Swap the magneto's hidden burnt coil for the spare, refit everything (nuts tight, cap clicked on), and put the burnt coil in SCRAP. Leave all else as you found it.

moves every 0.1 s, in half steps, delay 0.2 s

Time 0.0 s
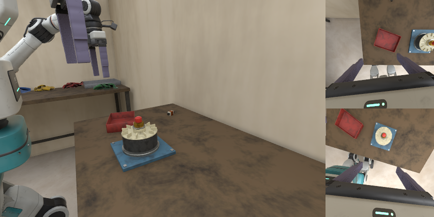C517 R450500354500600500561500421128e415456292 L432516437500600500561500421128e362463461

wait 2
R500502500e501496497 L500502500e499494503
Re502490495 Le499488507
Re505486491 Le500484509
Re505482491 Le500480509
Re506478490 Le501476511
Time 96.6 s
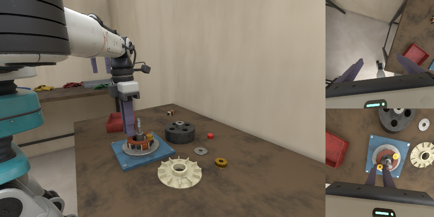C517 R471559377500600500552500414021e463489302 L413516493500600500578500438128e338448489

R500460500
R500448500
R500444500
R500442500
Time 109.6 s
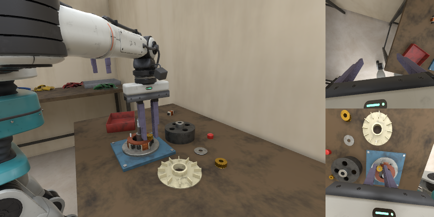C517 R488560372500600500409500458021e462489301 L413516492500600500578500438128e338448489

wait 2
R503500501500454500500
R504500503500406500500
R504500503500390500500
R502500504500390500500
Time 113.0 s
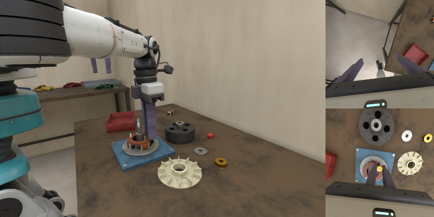C517 R489560373500600500550500413020e463489302 L413516492500600500578500438128e338448489

R500502496500606500500
R498500496500608500500
R498500496500610500500e496506497 Le501500502
R498500496500610500500
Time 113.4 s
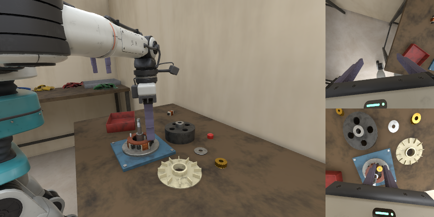C517 R489560372500600500499500400029e463489302 L413516492500600500578500438128e338448489

R499500498500608500500
R496502497500600500471
R499500498500564500500
R500498500500516500500
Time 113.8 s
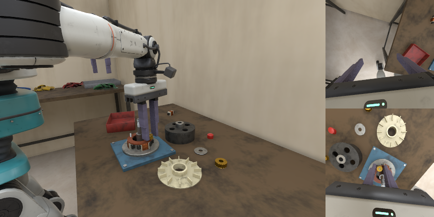C517 R489560372500600500426500433029e463490302 L413516492500600500578500438128e338448490

R501500502500458500500
R502500504500412500500
R502500504500394500500
R502500504500390500500
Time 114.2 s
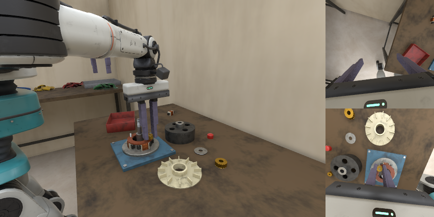C517 R489560372500600500417500444020e462489301 L413516492500600500578500438128e338448490

R502500504500390500500e503504501
R500500504500390500500
R500500504500390500500
R499500503500398500510
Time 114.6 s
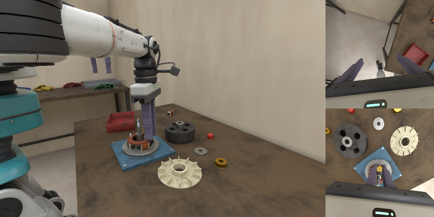C517 R489560372500600500484500401019e463489302 L413516493500600500578500438128e338449490

R499500503500438500509
R500500500500486500500
R499500498500544500500
R501500497500588500500
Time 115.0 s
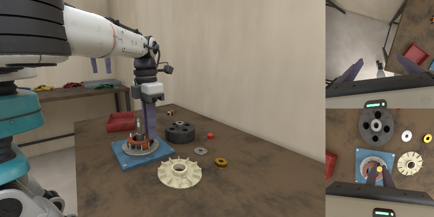C517 R489560373500600500550500413019e463489302 L413516493500600500578500438128e338449489

R501500497501606502500
R500500496501608502500e496506497 Le501500502
R500500496500608500500
R499500498499610498500
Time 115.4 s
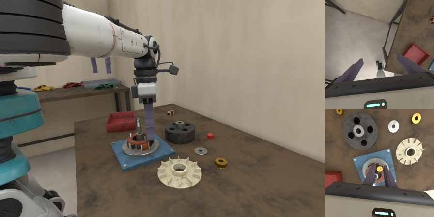C517 R489560373500600500499500400028e463489302 L413516493500600500578500438128e338449489

R496500497500610500500
R496500497500602500472
R499500498500564500500
R500500500500522500500
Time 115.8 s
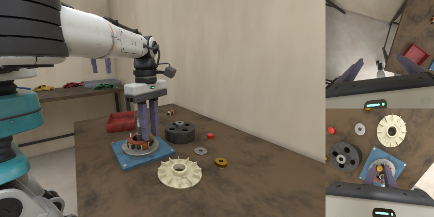C517 R489560372500600500425500433028e462489302 L413516493500600500578500438128e338449490

R500500500500504500500
hold
hold
hold
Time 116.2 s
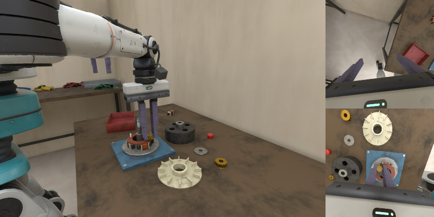C517 R488560372500600500410500457020e462489301 L413516493500600500578500438128e338449490

hold
R503500501500454500500
R503500501500406500500
R504500503500390500500
R502500504500390500500e501506502 Le500498500
R502500504500392500500
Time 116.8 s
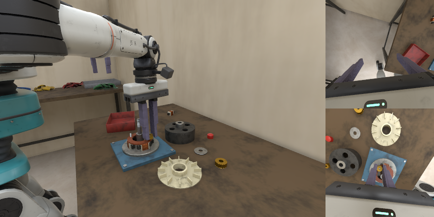C517 R489560372500600500429500429020e463489302 L413516493500600500578500438128e338449490

R502500504500390500500
R500500504500390500500
R500500504500398500510
R499500503500436500509
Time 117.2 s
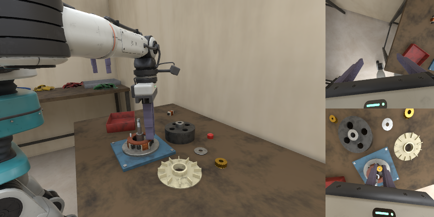C517 R489560372500600500505500400020e463490302 L413516492500600500578500438128e338448490

R500500500500486500500
R502500499500544500500
R501500497500588500500
R500500496500606500500
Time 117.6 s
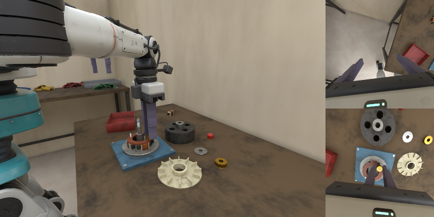C517 R489560373500600500549500413029e463489302 L413516492500600500578500438128e338449490

R500500496500608500500e497504495
R498500496500610500500 Le500494496
R498500496500610500500
R498500496500608500500e497502495
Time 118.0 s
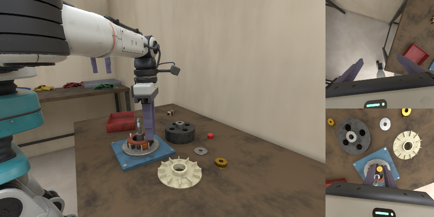C517 R489560372500600500479500402029e463489302 L413516493500600500578500438128e338449490

R496502497500602500471
R497500499500564500500
R500500500500516500500
R501500502500458500500
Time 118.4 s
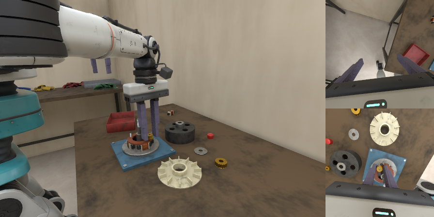C517 R488560372500600500414500448029e462490301 L413516493500600500578500438128e338448489

R504500503500412500500
R502500504500394500500
R502500504500390500500
R502500504500390500500
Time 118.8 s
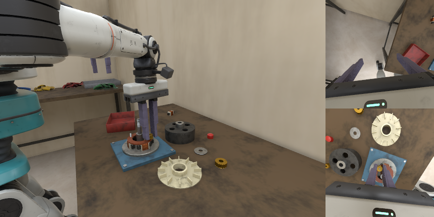C517 R489560372500600500429500429020e463489302 L413516492500600500578500438128e338448489

R502500504500390500500
R500500504500390500500e501506502 Le501500502
R500500504500398500510
R499500503500436500508
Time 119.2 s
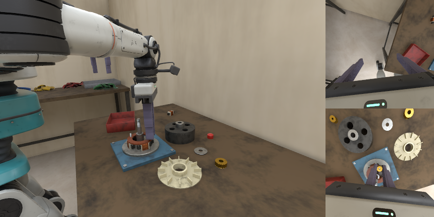C517 R489560372500600500505500400020e463489302 L413516492500600500578500438128e338448489

R500500500500486500500
R502500499500544500500
R501500497500588500500
R500500496500606500500
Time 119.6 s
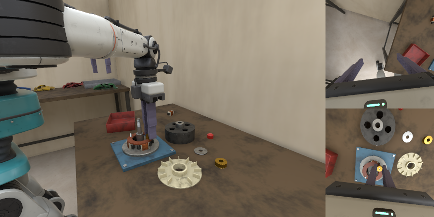C517 R489560373500600500549500413023e463490302 L413516492500600500578500438128e338448489

R500500496500608500500
R498500496500610500500
R498500496500610500500e496506496 Le501500502
R498500496500608500500
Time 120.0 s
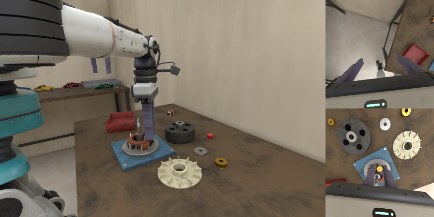C517 R489560372500600500479500402028e463489302 L413516492500600500578500438128e338448489

R499500498502600499472
R497502499500564500500
R498500501500516500500
R501500502500458500500
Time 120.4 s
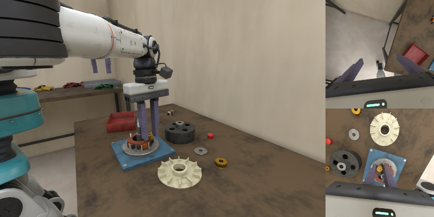C517 R489560371500600500415500448028e462490301 L413516492500600500578500438128e338448489

R503500501500414500500
R504500503500394500500
R504500503500390500500
R502500504500390500500
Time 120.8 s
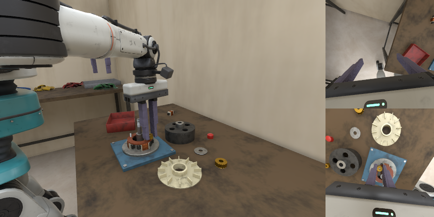C517 R489560372500600500429500429020e462489301 L413516493500600500578500438128e338448489

R502500504500390500500
R500500504500390500500
R500500504500398500510e505504502
R501500502500436500509
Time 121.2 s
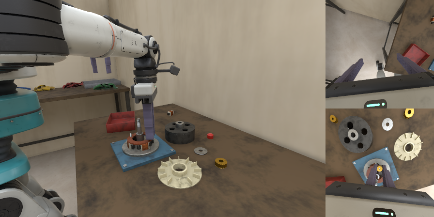C517 R489560372500600500505500400020e463489302 L413516492500600500578500438128e338448489

R501500502500486500500
R502500499500544500500
R501500497500588500500
R500500496500606500500
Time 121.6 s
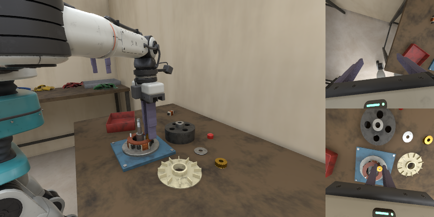C517 R489560373500600500551500414020e463489302 L413516492500600500578500438128e338448489

R500500496500610500500
R498500496500610500500e496506497 Le501500502
R498500496500608500500
R498500496500608500500
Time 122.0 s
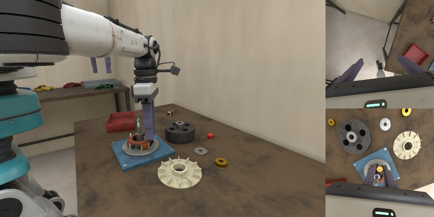C517 R489560372500600500489500401029e463489302 L413516492500600500578500438128e338448489

R496500497500602500471
R497500499500564500500
R500500500500524500500
hold
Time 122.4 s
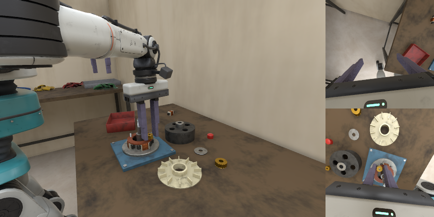C517 R489560372500600500420500441029e462490301 L413516493500600500578500438128e338448490

hold
hold
hold
R501500502500454500500
R504500503500408500500
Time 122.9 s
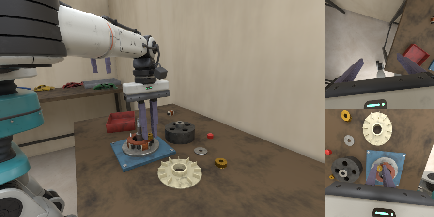C517 R488560371500600500410500457020e462489301 L413516492500600500578500438128e338448490

R504500503500390500500
R502500504500390500500
R502500504500390500500
R502500504500390500500e503504501
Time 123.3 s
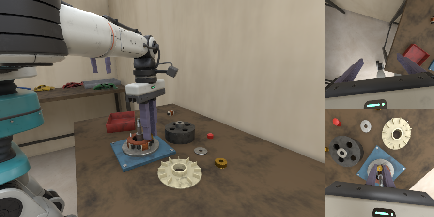C517 R489560372500600500454500411020e463489302 L413516492500600500578500438128e338448490

R500500504500390500500
R500500504500398500510
R499500503500438500508
R500500500500486500500
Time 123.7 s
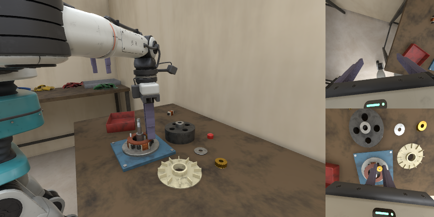C517 R489560373500600500535500406020e463490302 L413516492500600500578500438128e338449490

R501500497500542500500
R501500497500588500500
R500500496500606500500
R500500496500610500500e496506497 Le501500502
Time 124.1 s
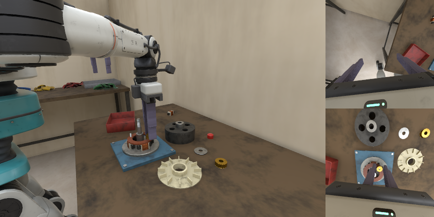C517 R489560373500600500529500404028e463489302 L413516493500600500578500438128e338449489

R498500496500610500500
R499500498500608500500
R498502496500608500500
R498500496500602500472
